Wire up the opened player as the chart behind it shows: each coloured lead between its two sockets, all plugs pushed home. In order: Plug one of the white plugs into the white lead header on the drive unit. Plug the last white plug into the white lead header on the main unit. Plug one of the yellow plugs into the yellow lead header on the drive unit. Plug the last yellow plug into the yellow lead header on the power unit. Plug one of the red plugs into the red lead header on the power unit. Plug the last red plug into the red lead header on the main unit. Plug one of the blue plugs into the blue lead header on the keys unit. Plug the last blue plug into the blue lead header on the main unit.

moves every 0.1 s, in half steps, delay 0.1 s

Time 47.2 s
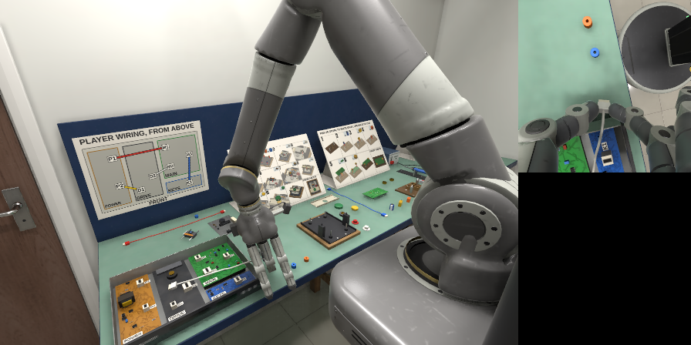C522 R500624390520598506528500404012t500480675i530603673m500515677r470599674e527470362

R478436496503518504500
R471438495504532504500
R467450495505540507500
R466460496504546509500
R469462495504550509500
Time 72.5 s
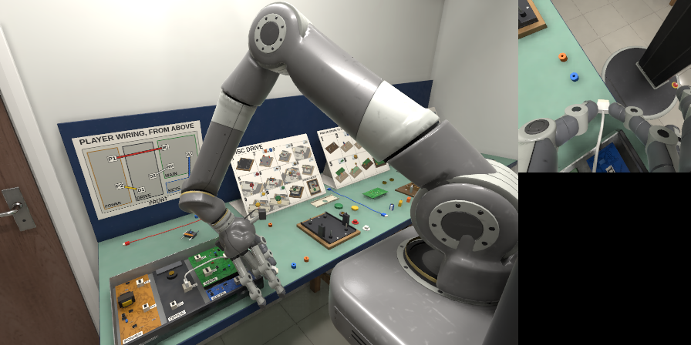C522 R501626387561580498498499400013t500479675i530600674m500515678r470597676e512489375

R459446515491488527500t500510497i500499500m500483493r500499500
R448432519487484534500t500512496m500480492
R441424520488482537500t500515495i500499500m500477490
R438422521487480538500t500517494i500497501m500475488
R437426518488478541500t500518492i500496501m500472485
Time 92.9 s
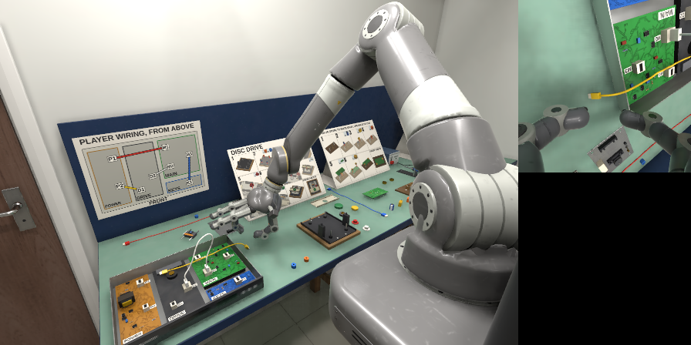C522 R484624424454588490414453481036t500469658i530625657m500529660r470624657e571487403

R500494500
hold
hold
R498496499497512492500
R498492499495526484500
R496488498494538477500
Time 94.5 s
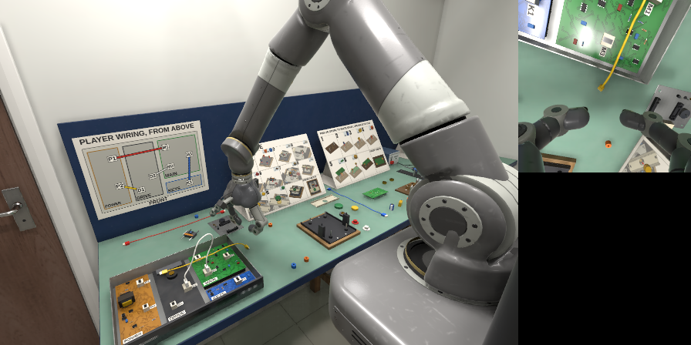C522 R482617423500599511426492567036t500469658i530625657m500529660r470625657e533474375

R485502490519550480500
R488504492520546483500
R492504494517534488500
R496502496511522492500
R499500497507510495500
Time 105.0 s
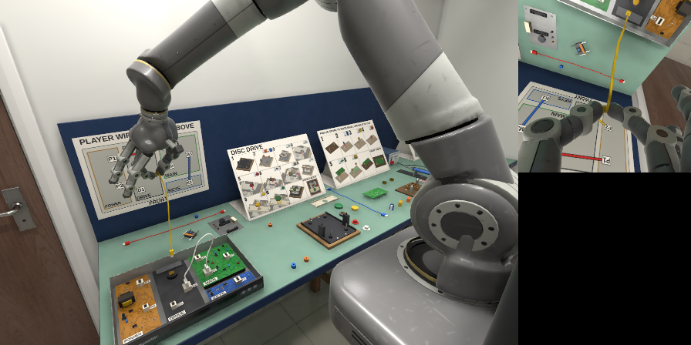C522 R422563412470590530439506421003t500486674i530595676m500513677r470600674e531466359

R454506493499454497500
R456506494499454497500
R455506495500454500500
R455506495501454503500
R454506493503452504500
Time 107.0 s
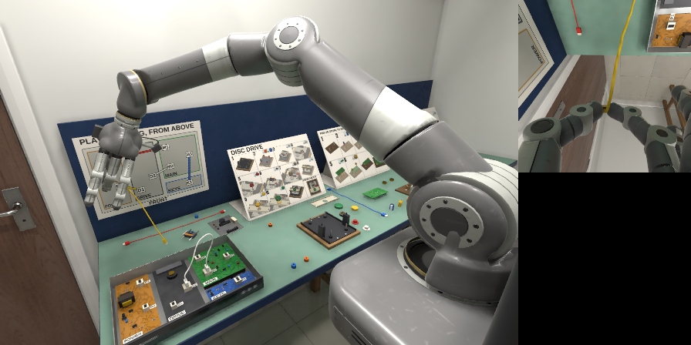C522 R391567407452587492541514410003t500486674i530595676m500513677r470600674e518493387

hold
hold
hold
hold
hold
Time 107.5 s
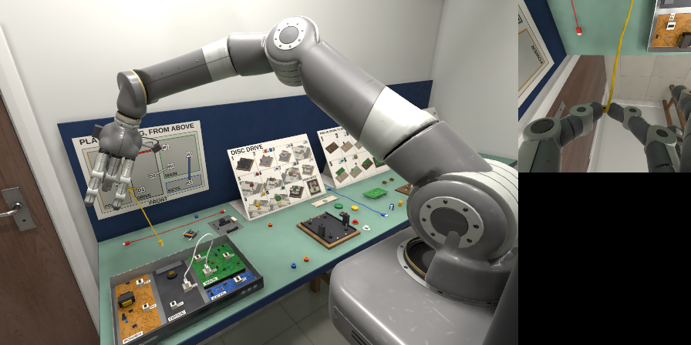C522 R391567407452587492541514410003t500486674i530595676m500513677r470600674e518493387

hold
hold
hold
hold
hold
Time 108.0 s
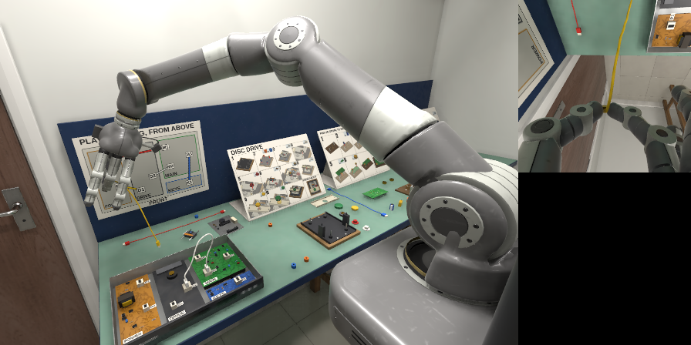C522 R391567407452587492541514410003t500486674i530595676m500513677r470600674e518493387

hold
hold
hold
hold
hold
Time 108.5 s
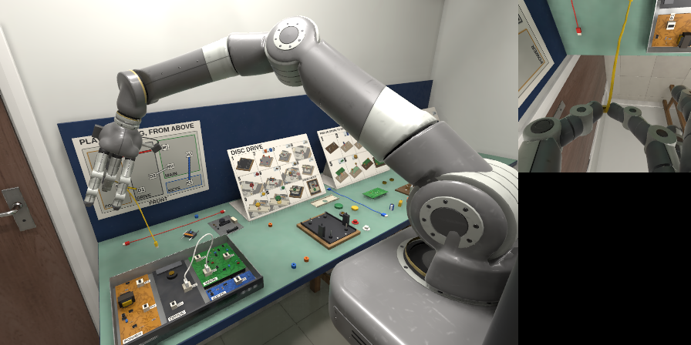C522 R391567407452587492541514410003t500486674i530595676m500513677r470600674e518493387

hold
hold
hold
hold
hold
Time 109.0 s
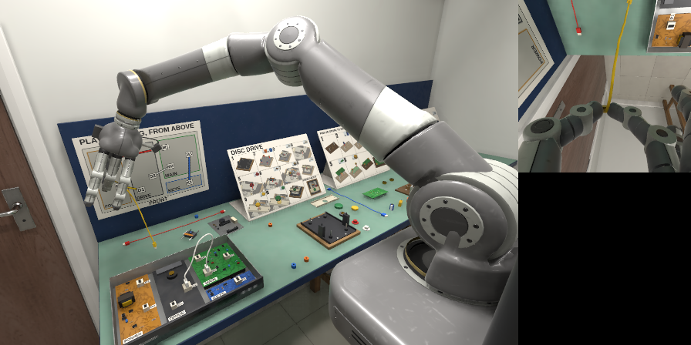C522 R391567407452587492541514410003t500486674i530595676m500513677r470600674e518493387

hold
hold
hold
hold
hold
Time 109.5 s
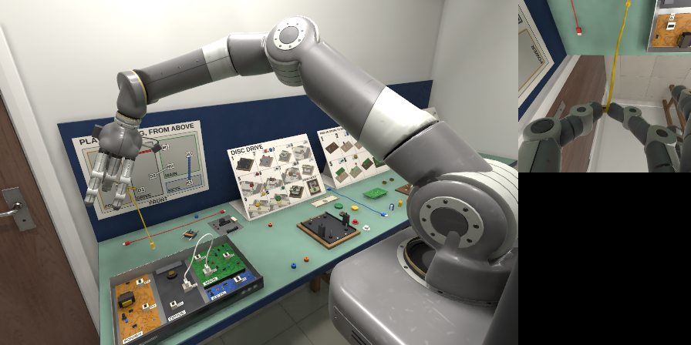C522 R391567407452587492541514410003t500486674i530595676m500513677r470600674e518493387

Rt500516493i500499501m500469483
hold
hold
hold
hold
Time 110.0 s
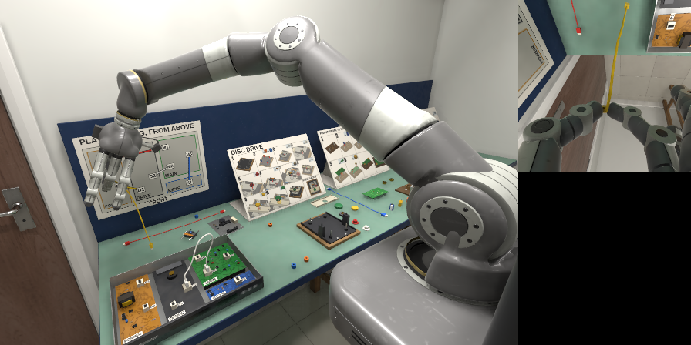C522 R391567407452587492541514410003t500486675i530594676m500512677r470600674e518493387

hold
hold
hold
hold
hold
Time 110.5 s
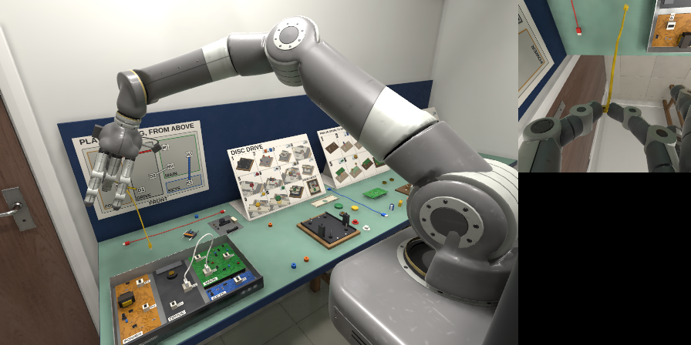C522 R391567407452587492541514410003t500486675i530594676m500512677r470600674e518493387

hold
hold
hold
hold
hold
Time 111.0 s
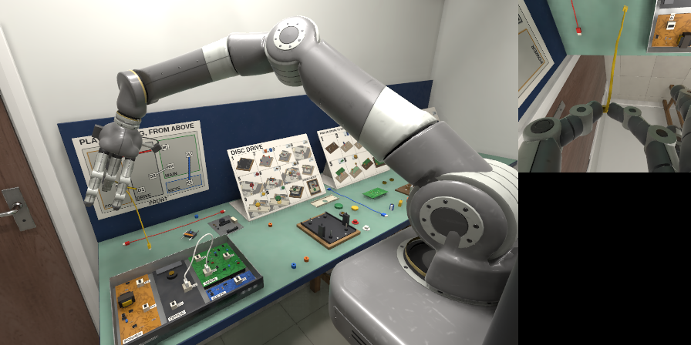C522 R391567407452587492541514410003t500486675i530594676m500512677r470600674e518493387

hold
hold
hold
R483516498
R464532495
R455544495501500498500
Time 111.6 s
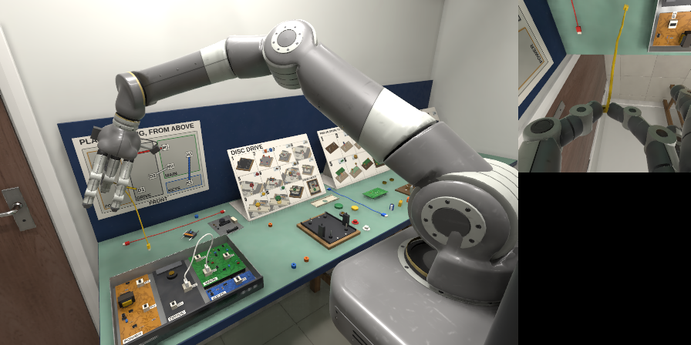C522 R389569407452587491541514410003t500486675i530594676m500512677r470600674e517495387

R461546494501498498500
R484546487503498495500
R510546480503500490500
R532538471504498488500
R549534464505496485500
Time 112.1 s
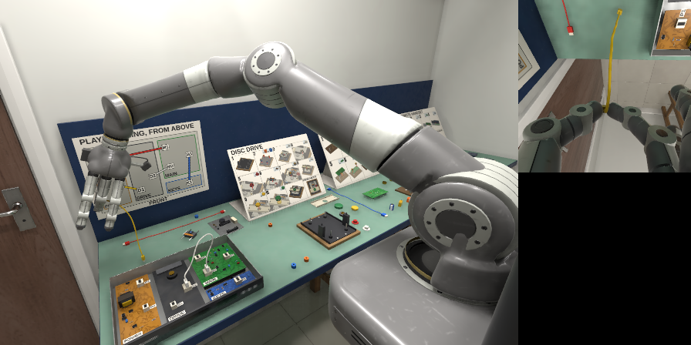C522 R384582403458590492543512411003t500486675i530594676m500512677r470600674e508503385

R561526459504498482500
R566524453504496482500
R569522452505496480500
R571524453504496479500
R569524452504496478500
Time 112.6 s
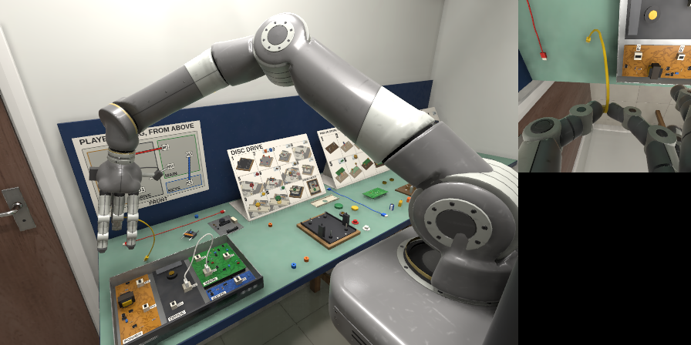C522 R402590391473596495548510413003t500486675i530594676m500512677r470600674e513493381

R566526453505496476500
R564528449506496474500
R564532449508494470500
R561536450510494467500
R557538448512494463500
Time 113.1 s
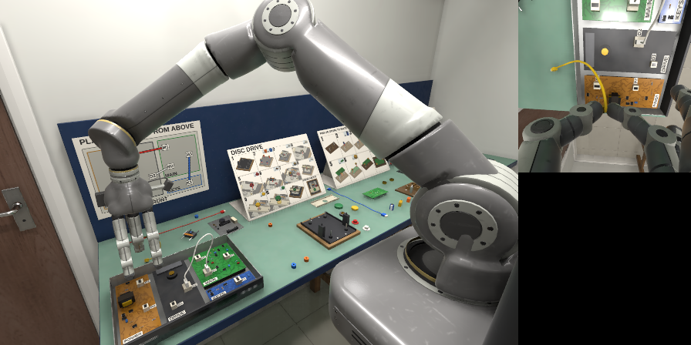C522 R421598378496600501554503416003t500486675i530594676m500512677r470600674e513486373

R555540449511492461500
R555542449510492462500
R547544459509494469500
R537544467507496477500
R527548478
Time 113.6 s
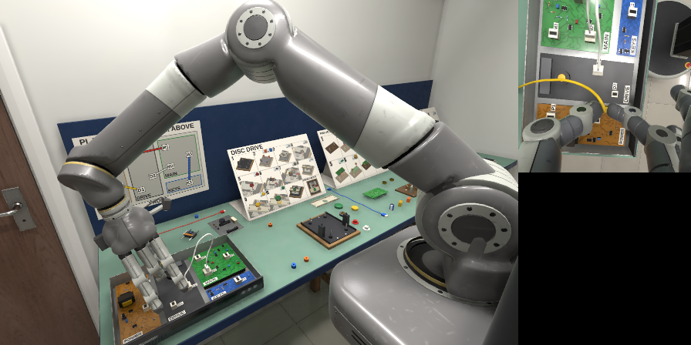C522 R435609366526596511558494419003t500486675i530594676m500512677r470600674e503491363

R519548485503500495500
R516544490501500498500
R511538492
R506522496
R503508499
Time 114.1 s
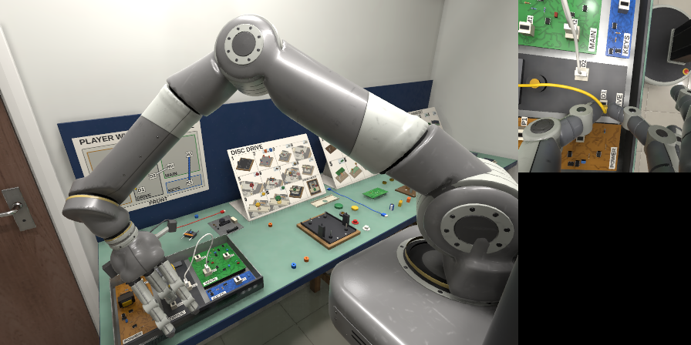C522 R440621362529595512558492419003t500486675i530594676m500512677r470600674e498496362

hold
hold
hold
R502498501
hold
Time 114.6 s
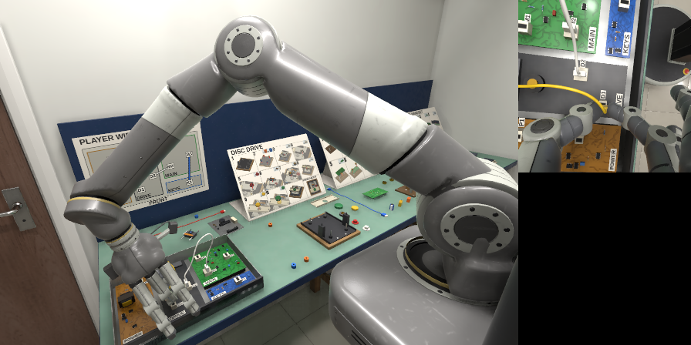C522 R440622362529595512558493419003t500486675i530594676m500512677r470600674e498496362

hold
hold
R501508498504500502500
R503514499506502505500
R501514498504502504500
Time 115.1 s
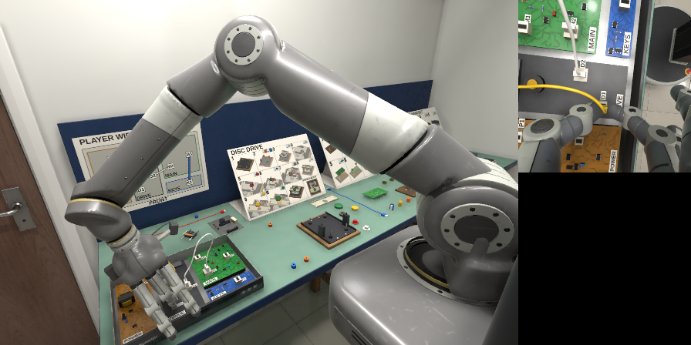C522 R440623362528595514558495419003t500486675i530594676m500512677r470600674e498496362

R501508498
R499508497
R498506499
R500506500
R502506501e501504507
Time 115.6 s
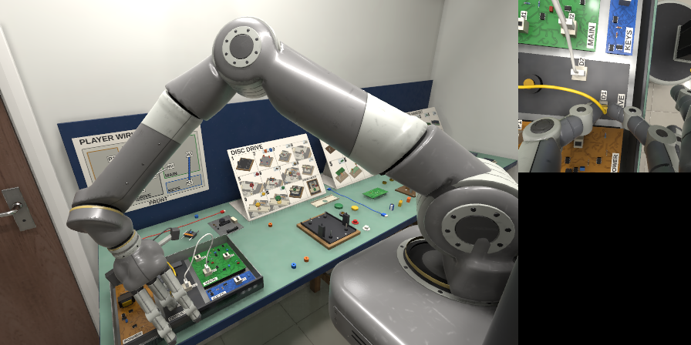C522 R440625362527595515558496418003t500486675i530594676m500512677r470600674e497496361

R502508501e500506509
R502510501
hold
hold
hold
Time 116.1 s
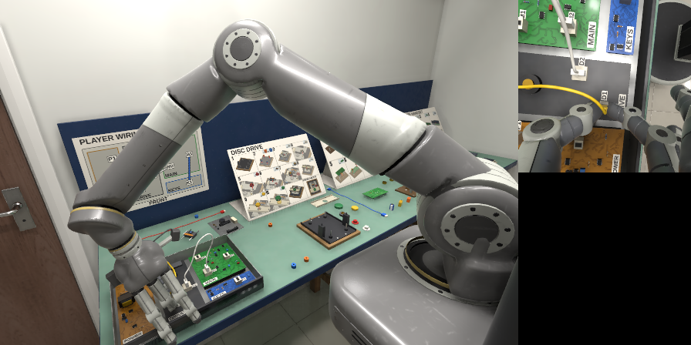C522 R440626362527595515558497418003t500486675i530594676m500512677r470600674e497497362

R503510499
R503514499
R503516499
R503516499
R503512499
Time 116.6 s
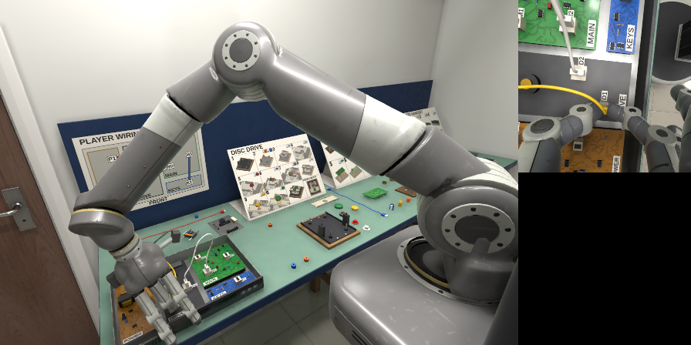C522 R440627362527595515558497418003t500486675i530594676m500512677r470600674e497498362

hold
hold
hold
R500504500
R500498500
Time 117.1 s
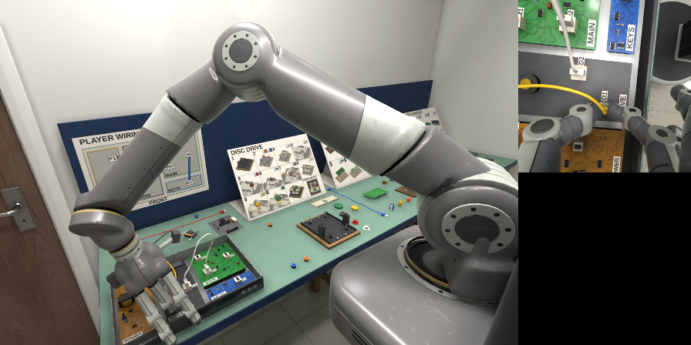C522 R440627362527595515558497418003t500486675i530594676m500512677r470600674e497498362

R500498500
R500498500
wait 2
R500500500
R500502500t500513495m500477489
Rt500504499m500492497
Rt500499500m500501500
Rt500498500m500502500
